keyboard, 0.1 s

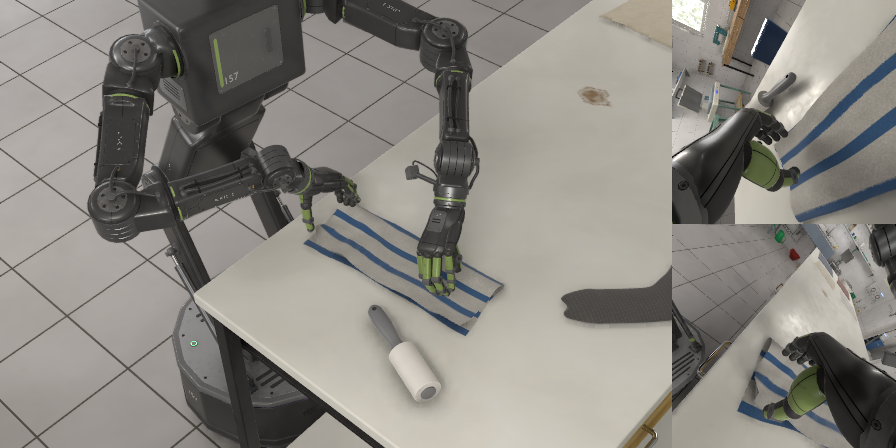R -94 1360 1463, 12 99 -4, 67 -5 74, 80, tips 15 -1 124, 21 94 126, 4 94 125, -13 95 122, -28 96 107. L 133 1371 1283, 30 93 -21, 64 -3 77, 51, tips 15 -17 124, 21 -82 126, 4 -84 125, -12 -85 122, -27 -83 111. Camera 1421, -4 69 72, 100 6 0

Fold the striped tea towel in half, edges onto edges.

R> d4 f5 w4 x1 L> d7 f2 s8 k2 l3 z9
